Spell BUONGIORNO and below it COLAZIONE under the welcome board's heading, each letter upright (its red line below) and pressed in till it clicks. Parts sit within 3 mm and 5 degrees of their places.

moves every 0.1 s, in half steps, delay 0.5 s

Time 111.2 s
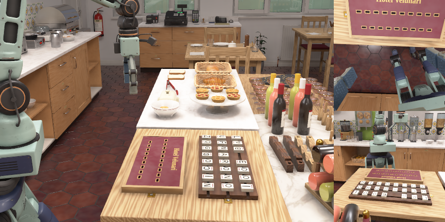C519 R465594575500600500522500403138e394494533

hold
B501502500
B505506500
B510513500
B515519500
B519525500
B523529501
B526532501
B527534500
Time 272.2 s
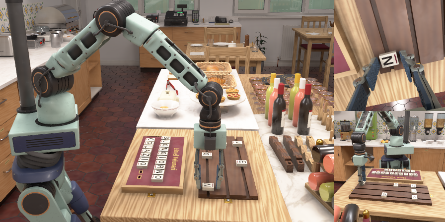C519 R529652513500600500600500492042e462529531

R500486500
R500472500500502500500
R495462502500508500500
R489460504500518500500
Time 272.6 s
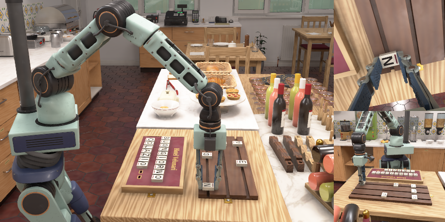C519 R529652513500600500600500492035e462529531

R481468509500534500500
R472474514500552500500
R461484520499574502500
R453490523499590502500
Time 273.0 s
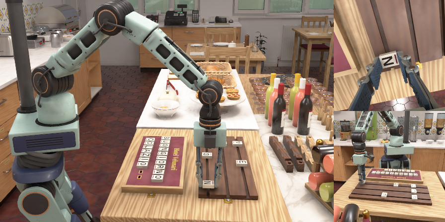C519 R529648513500600500600500491035e460526532

R449496525500594500500
R447498525502592501500
R447500525502596501500
R450500524500596500500
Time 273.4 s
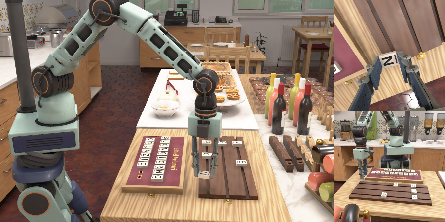C519 R525642515501600500595499468035e457521536

R447500525499596502500
R447498525501594503500
R447500525500596500500
R447500525500596500500
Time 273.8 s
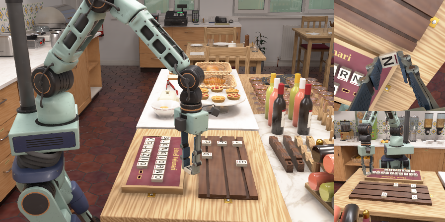C519 R514641521500600500552500415035e452513545

R449500525500596500500
R450500524502596501500
R450500524502594501500
R450500524499592502500
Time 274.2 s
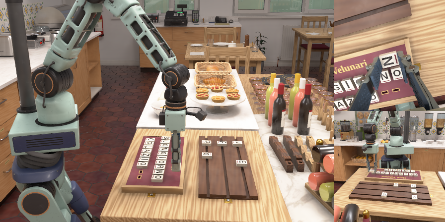C519 R501641527500600500473500404035e447507556

R447502526499582502500
R449506525500564500500
R456516520502544501500
R467522514502526501500
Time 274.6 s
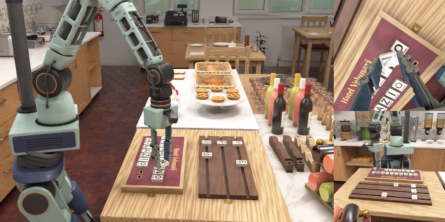C519 R490641532500600500416501445035e441503562

R476526509499514502500
R483526508499506502500
R494518504
R497510501
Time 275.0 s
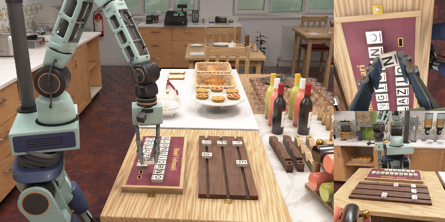C519 R479642538500600500400500498035e437501567

hold
hold
hold
R502502501
